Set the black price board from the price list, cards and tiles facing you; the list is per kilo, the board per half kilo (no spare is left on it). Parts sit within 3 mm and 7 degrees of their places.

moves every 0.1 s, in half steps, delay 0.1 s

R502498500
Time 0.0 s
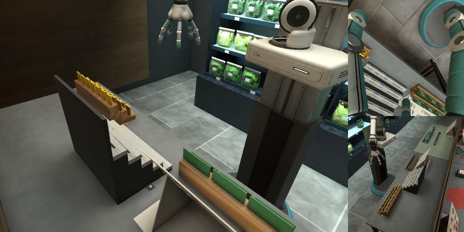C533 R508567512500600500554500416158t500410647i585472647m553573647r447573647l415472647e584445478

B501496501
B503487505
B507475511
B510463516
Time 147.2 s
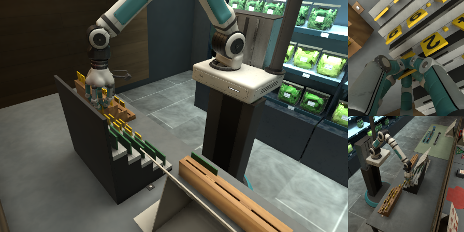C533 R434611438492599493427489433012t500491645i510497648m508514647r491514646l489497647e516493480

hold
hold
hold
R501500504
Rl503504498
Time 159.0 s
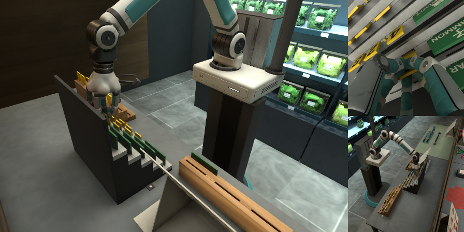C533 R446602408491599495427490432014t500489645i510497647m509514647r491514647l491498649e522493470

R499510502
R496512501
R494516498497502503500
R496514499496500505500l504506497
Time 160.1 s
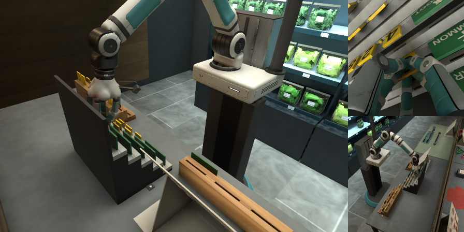C533 R446606407489599493427487433014t500489645i510497647m509515647r491515647l491498649e521495469

Rt500499500i500503499m499496498r501496498l500505498
Rt500491501i508500500m502500499r498500499l491502499
Rt500485501i514498501m505504500r495504500l483499500
Rt500486500i514497501r495504500l482499500
Rt500493500i512497501m506505501r495504500l485498499
R499498502i506498500m505505501r495504500l492497498
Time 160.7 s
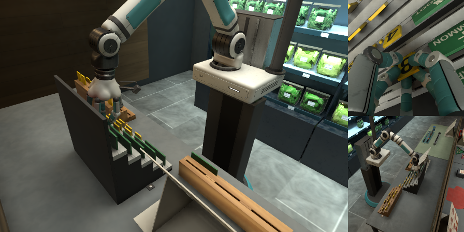C533 R446606408489599493427487433026t500476646i520495647m511516645r489516646l479496648e521494469

R499494502t500501501i501499500m505505502r496505501l498497499
R499486502i498500500m504506502l502499500
R499476502i498500500r498504502l504500501
R499470504t500501500r500501501
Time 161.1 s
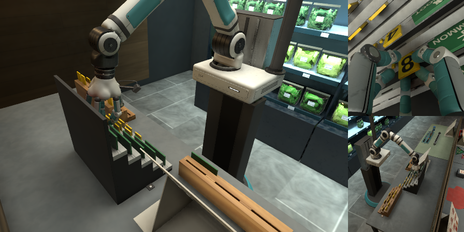C533 R446605408489599493427487433034t500474646i525493647m515519646r485520646l473494646e522494469

R499472521m499501501r501499501l503500500
R496480545t500501500m498498500r502498500l502499500
R494486570i499499500
R491492588m498498499
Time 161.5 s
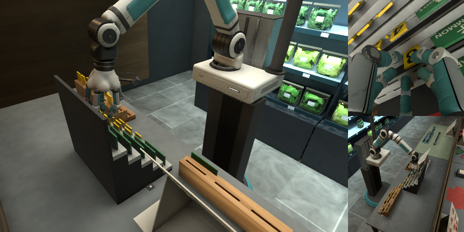C533 R445601410489599493427487433036t500475646i524493647m516522647r485520647l476494647e524491473

R489498600
R487504606
R484506607498500499500
R484510609
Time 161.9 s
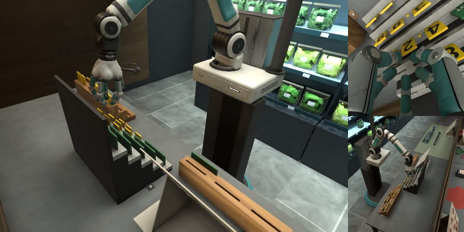C533 R443600432489599492427486433032t500476646i523493647m514520647r486519647l477493647e526487482

R483512606
R483514606
R481516606501500498500
R479520605
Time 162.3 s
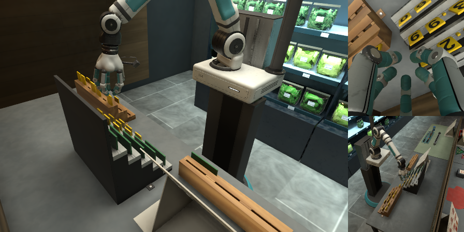C533 R439603455489599491427486433032t500476646i523493647m514520647r486519647l477493647e526485490

R476526602500500500500
R474528599
R473534597
R469538591500500500500
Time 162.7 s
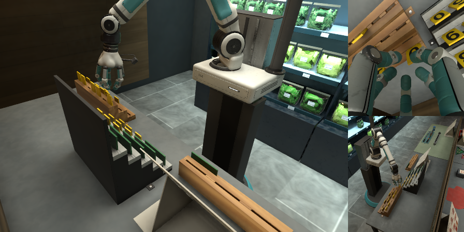C533 R433608478490599491427486433032t500476646i523493647m514520647r486519647l477493647e521487497

R468542576
R470542559
R475538540
R483530524
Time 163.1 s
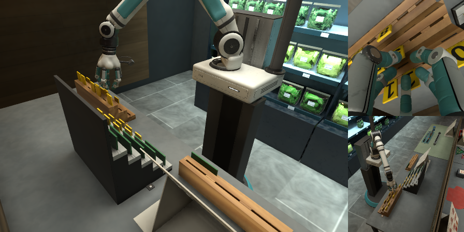C533 R426618494490599490427486433032t500476646i523493647m514520647r486519647l477493647e512492502

R491516512
hold
R502498501
hold
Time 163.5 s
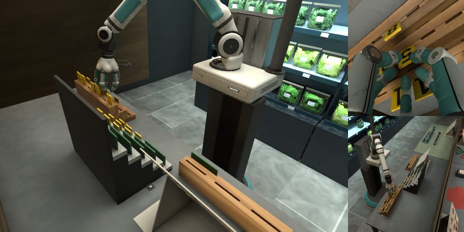C533 R423622498490599491427486433032t500476646i523493647m514520647r486519647l477493647e508495503

hold
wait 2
R505496498
hold
hold
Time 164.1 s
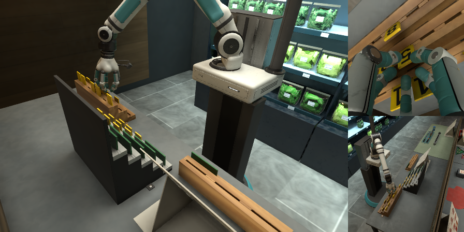C533 R423622497490599491427486433032t500476646i523493647m514520647r486519647l477493647e508495503

hold
R502510501
R504520501
R504522501
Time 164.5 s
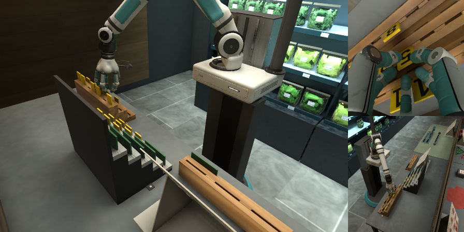C533 R423623497490599491427486433032t500476646i523493647m514520647r486519647l477493647e508495503

R501518503t500501501i498501500m499498500r502498500l503500500
R502514501t500504501i495502500m497496500r504495500l506501500
R502508501t500505500i495502500
Rt500506500i494502500m497496500r504495500l506502500
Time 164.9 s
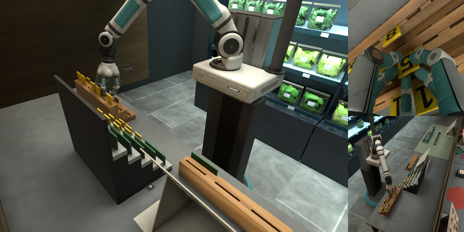C533 R423627497490599491427486433029t500477647i521493647m513518647r487518647l479493647e506497503

R502500501t500506500i494502500m497496500r504495500l506502500
Rt500505500i494502500m497496500r504495500l506502500
Rt500506500i494502499m497495500r501498499l507503499
Rt500506500i493502499m500499500l507503499
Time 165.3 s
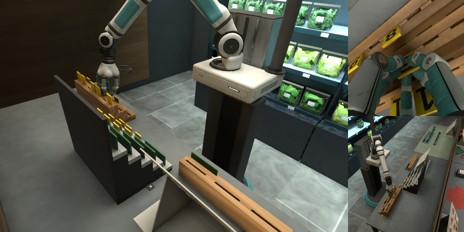C533 R423628497490599491427486433016t500485647i514495648m510514647r491513648l486494648e505497503

Rt500506499i493503499m500500499l507504498
Rt500506499i493503499l509504501
R504496501t500507499i491503501
R504490501t500507499i492503500
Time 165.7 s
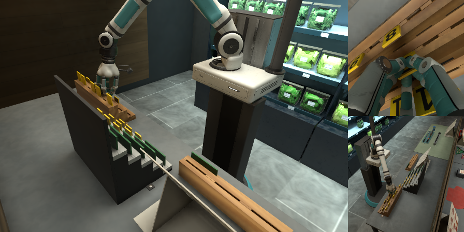C533 R424628497490599491427486433015t500489648i511496649m509515647r491515648l490496651e505497503

R502484501t500505496i492503494m497493497r504493496l510503493
R502476501i492503492r504492496
R504470499
R514462492i493502494l509503494
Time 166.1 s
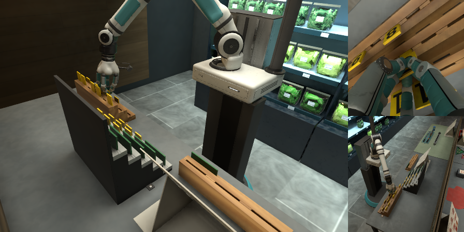C533 R424624497490599491427486433013t500490647i509497649m509514647r492514647l491497650e507496503

R525456484
R534444470t500504498i493503495l508504495
R538436459
R537432445i494503496
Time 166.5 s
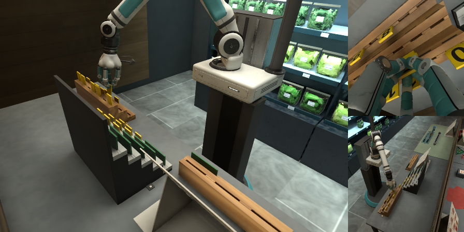C533 R429614492490599491427486433012t500490647i510497648m508514647r492514647l491497649e515491502

R533432433501500498500
R526438424l507504495
R521446418501500498500t500503497
R515454412i494504496
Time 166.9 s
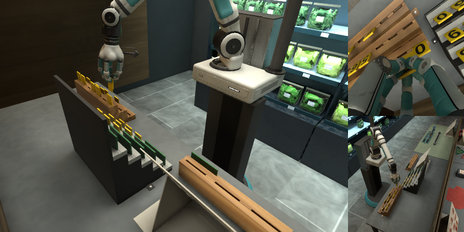C533 R435600477490599492427487433012t500490647i510497648m508514647r492514647l491497649e526485498

R511460406t500503498l507505496
R505470404499500497500
R501478403
R498488399501500498500t500503498i495504496
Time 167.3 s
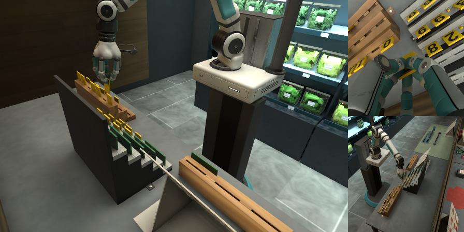C533 R437593456491599492427488433013t500489646i510497648m508514647r492514647l491497649e529484492

R496496399l506505496
R495508402
R495518409i495504497
R496524424498500499500
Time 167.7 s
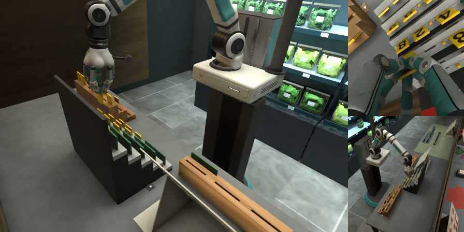C533 R436593434492599493427489433013t500489646i510497647m508514647r493514647l491497649e524488483

R497528439
R499526457l506506496
R500522472t500502498
R500510487
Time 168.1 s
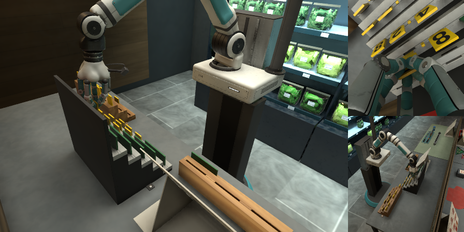C533 R435599422492599493427490433013t500489646i510497648m508514647r493514647l491497649e518493476

R501502498500500500500l505506496
hold
Rl505506497
Ri496505497
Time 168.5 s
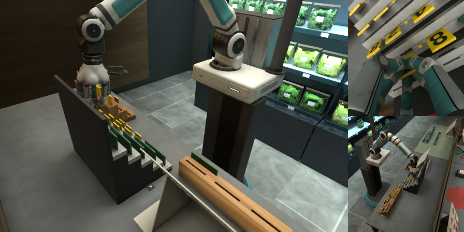C533 R435600420492599493427490433013t500489645i510497648m508514647r493514647l491497649e518494475

hold
R501498504
R500498506
hold
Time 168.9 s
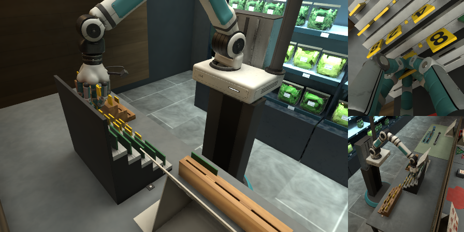C533 R435600421492599493427490433013t500489645i510497648m508514647r493514647l491497649e518494475

hold
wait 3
R499502502501500498500
R499508502503498497500
R499510502
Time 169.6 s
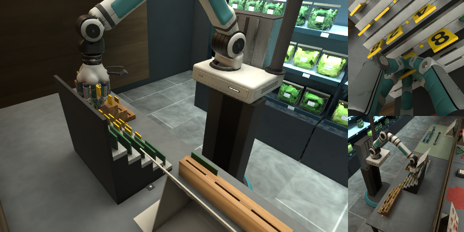C533 R435601421493600493427491433013t500489645i510497648m508514647r493514647l491497649e517494475

R499510502500500500500
R499510502
R500512500
R499514497497500503500
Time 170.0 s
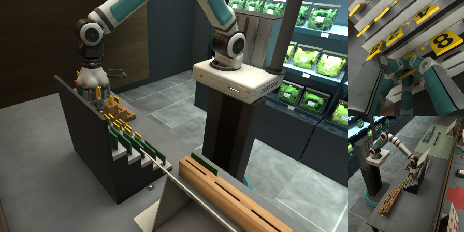C533 R434604421494600494427491432013t500489645i510497648m508514647r493514647l491497649e516496474

R496516499495500507500
R497510501496500505500
hold
Rl504506497
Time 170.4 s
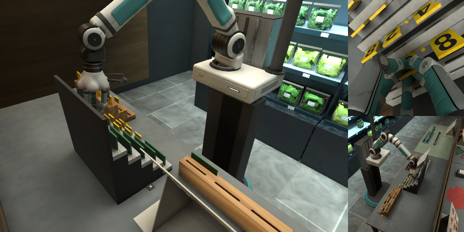C533 R434606420491599492427488433013t500489645i510497647m508514647r493514647l491497649e515496473

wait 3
Rl504507497
Rt500502498
hold
Rt500498499i501503498m499497498r500496498l499505498
Rt500491501i509501500m503501499r497501499l490502499
Rt500485501i515499500m505504499r494504499l482500499
Ri515498501m505505500r494505500l483499500
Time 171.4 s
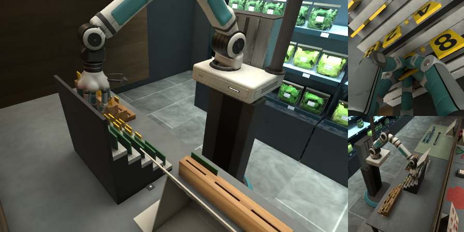C533 R434606420491599492427488433018t500484645i513496646m509515646r492515646l488497648e515496473

Rt500493501i512497501m506505501r493505501l486497500
R500498500t500499500i507497500r494505501l493496499
R498494499i501498500m504505502l499498499
R498486499t500501500i498500500r496505502l502499500
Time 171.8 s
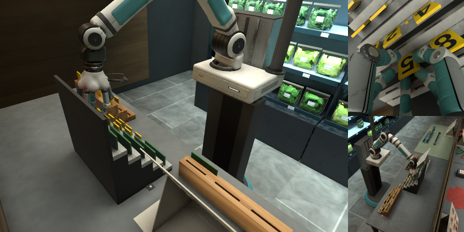C533 R434606420491599492427488433030t500474646i526493647m513517645r486517645l473494647e516496474

R500476500t500501501i497500500m503505502r497505502l503500500
R501470504t500501501m502505502r499504502l503500500
R502472524m500502501r501502501
R506482549t500501500m498499500r502499500l502500500
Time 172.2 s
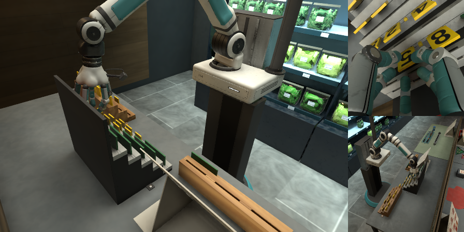C533 R433601421491599492427488433037t500475647i524493647m516522648r483522647l476493647e517495474

R507490573i499500500m498497499r502497499
R507500592t500501500l501499500
R505508602497500501500r501498499
R506514606r501499500
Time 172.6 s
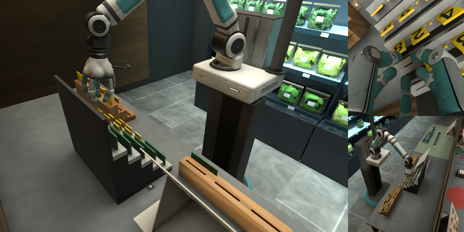C533 R435600434491599491427487433033t500476646i523493647m515520647r485520647l477493647e520490481

R506520606
R504524601
R499526589
R496526575
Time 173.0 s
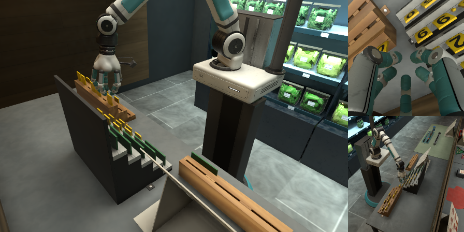C533 R435605459490599490427486433032t500476647i523493647m514519647r486519647l477493647e523487490

R493526555
R493522536
R496512518
hold
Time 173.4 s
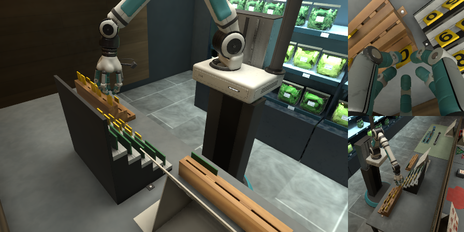C533 R434611470490599490427486433032t500476647i523493647m514519647r486519647l477493647e520488493

hold
hold
hold
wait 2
R502498501
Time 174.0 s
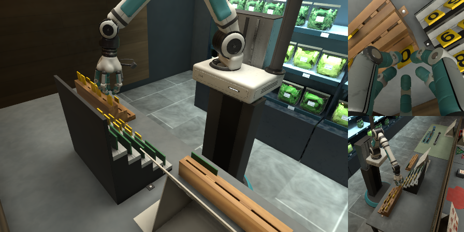C533 R434611470490599491427486433032t500476647i523493647m514519647r486519647l477493647e520488494

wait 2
R504510501499502502500
R504520501
R502524501
R501520503t500502500i497500500m498498500r501498500l502501500
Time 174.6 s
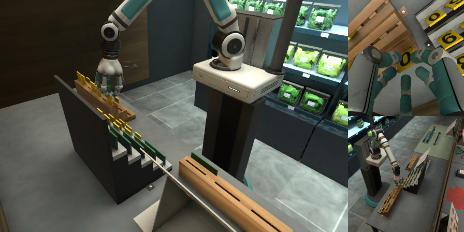C533 R434614470489599490427486433032t500476647i523493647m514519647r486519647l477493647e519488493

R503514503t500505500i494501500m497496500r503496500l505502500
R501508503m497496500r503496500l505502500
Rt500505500i494502500m497495500r504496500l505502500
R502500501t500505500i494502499m496495499r504495499l506502499
